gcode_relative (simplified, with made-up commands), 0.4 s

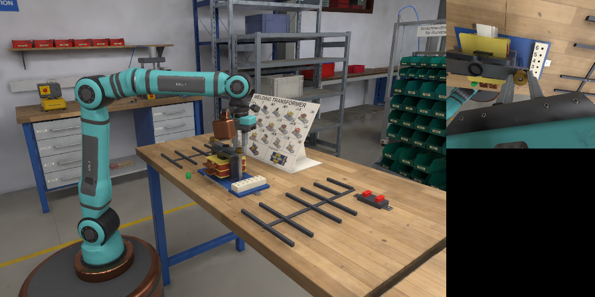R 380 -551 146, 0 0 -100, 12 -99 -1, 27. Base. Camera -443 -1233 495, 70 65 -31, 67 -74 -3

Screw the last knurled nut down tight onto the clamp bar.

G91 G1 X0.4 Y-0.4 Z0.0 A0.1 B0.1 C-18.9 S0.2
